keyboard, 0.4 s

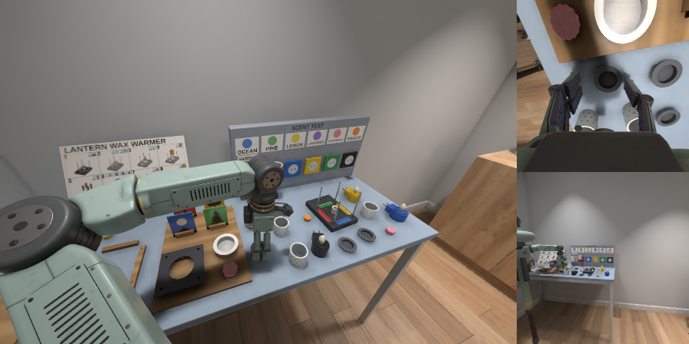R 1 447 340, -5 100 -1, -13 0 99, 72. Base. Camera 499, 0 51 86, 100 0 0

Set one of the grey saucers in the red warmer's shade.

> d2 f20 w9
